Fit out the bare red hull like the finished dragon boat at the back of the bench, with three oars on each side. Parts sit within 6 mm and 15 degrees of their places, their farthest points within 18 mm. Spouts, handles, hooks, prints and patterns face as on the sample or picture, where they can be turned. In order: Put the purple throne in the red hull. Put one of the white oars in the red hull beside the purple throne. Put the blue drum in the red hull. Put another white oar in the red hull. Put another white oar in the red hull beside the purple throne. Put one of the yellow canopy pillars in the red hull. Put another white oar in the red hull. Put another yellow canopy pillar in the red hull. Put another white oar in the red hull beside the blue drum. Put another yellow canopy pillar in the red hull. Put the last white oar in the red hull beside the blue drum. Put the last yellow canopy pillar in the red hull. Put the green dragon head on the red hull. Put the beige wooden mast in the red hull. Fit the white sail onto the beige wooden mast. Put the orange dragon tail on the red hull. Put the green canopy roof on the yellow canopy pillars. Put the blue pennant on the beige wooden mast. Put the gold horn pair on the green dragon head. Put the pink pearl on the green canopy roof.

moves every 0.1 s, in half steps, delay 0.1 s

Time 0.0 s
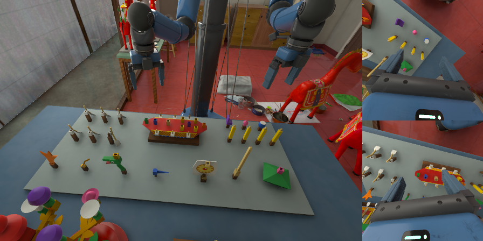C544 R471587387500600500594500533094e506552455 L592576379500600500594500533094e608534456

hold
B502497498
B506490491
L498500499 B512481483
B517471475
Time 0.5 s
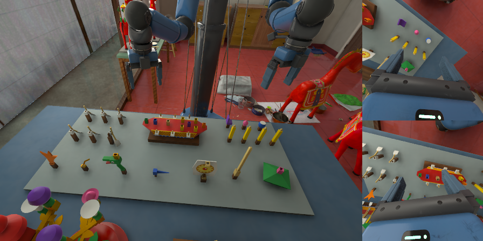C544 R466586387499600499595501530094e502552453 L586576376499600500595501530094e603534451

B522462468
B526455461
B528450457
B530446454
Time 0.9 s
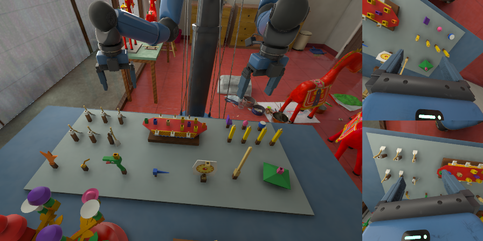C544 R436587381500600500598500519094e480552444 L554576357500600500598500519094e581534431

B531445453
B531445452
B529447453
B527451457
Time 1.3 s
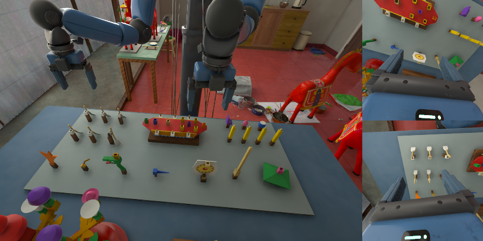C544 R399587381500600500600500505094e452552437 L512576339500600500600500505094e549534409

B525456462
B522463467
B517471474
B511480482
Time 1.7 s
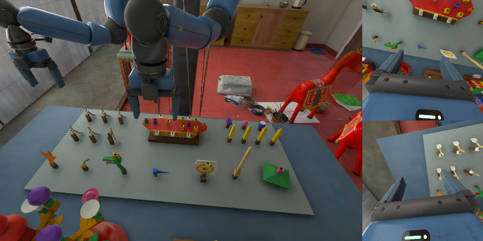C544 R372587384500600500600500494094e431552434 L480576331501600500600499494094e525534396

B506490491
hold
hold
hold
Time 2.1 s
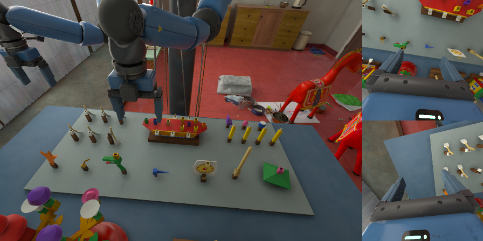C544 R369587385500600500600500493094e428552434 L477576330500600500600500493094e522534394

hold
hold
hold
hold
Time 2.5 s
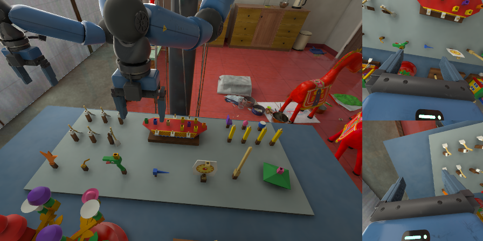C544 R369587385500600500600500493094e428552434 L477576330500600500600500493094e522534394

hold
hold
hold
R500494500 L500494500
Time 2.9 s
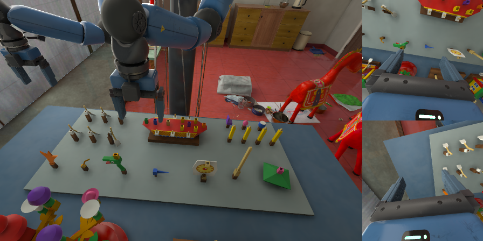C544 R369587385500600500600500493094e428552434 L477576330500600500600500493094e522534394

R498484499e500484500 L498484499e500484500
R497472500e502470501 L497472500e500470500
R499470502e502466501 L499470502e502468501
R503482503e502480501 L503480503e502480501
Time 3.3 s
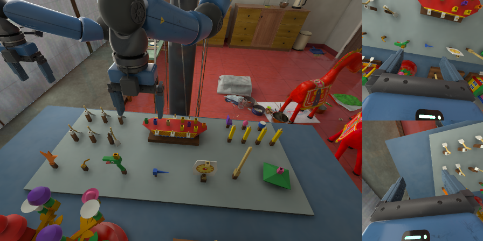C544 R369582385500600500600500493094e428547434 L476571330500600500600500493094e521529394

hold
hold
L498500499
hold
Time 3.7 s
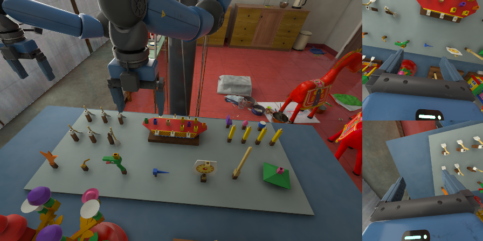C544 R370581385500600500600500493094e428546434 L477570330500600500600500493094e522528394

hold
R510502501500500500460 L512504508500500500460
R526508501500500500460 L527512518500496500460
R548518500500500500460 L547524531500486500460
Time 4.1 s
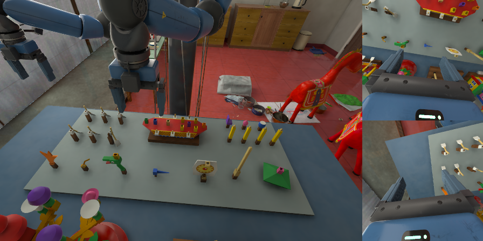C544 R372582385500600500600500493094e430546435 L479571332500600500600500494094e523530396

R568524499 L566532543500476500500
R584530499497500500460 L580538549500464500500
R591534500497500500460 L584542553500452500463
R591538500497500500468 L586544554500448500500
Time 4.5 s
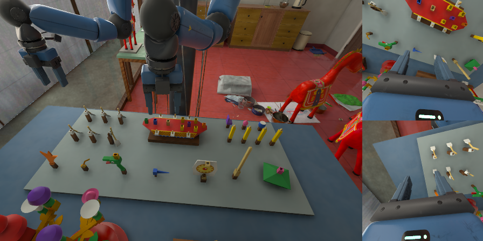C544 R389589384499600499600500493045e441549443 L495580342500600500598500521050e535540409

R589538499 L586544554500446500500
R591538497498498499500 L584544553501446498500
R592538498 L583544554501446498500
R591536500497500500500 L584544556500446500500
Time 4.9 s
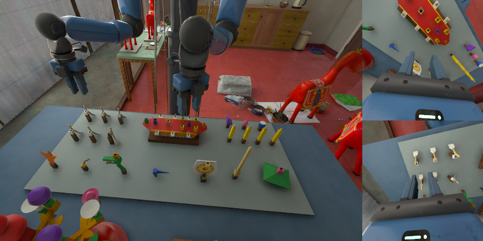C544 R409597384499600498600501494028e449549453 L514589354500600500581500558042e547547425

R591536500496500499500 L586544554500448500500
R589538499 L586542554500448500500
R584538499 L584542553501446498500
R569536500498500499500 L584544553500446497500
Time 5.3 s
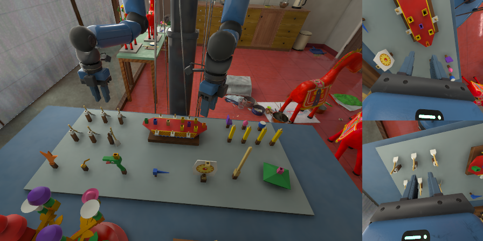C544 R428605384499600497600501494028e451549462 L533599366499600500551500586042e555549442

R552534498 L584544553498448499500
R531528498 L583544554500450500500
R514520499 L578542550501456498500
R503510500 L568542544500468497500
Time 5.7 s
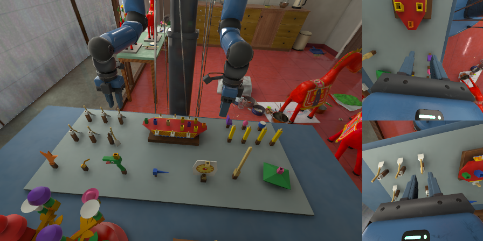C544 R436612383500600496600500494028e450548464 L551609377500600500516500599042e556548457

R500502500 L553540534498482499500
L532532521
L515524508
L506512502501500498500
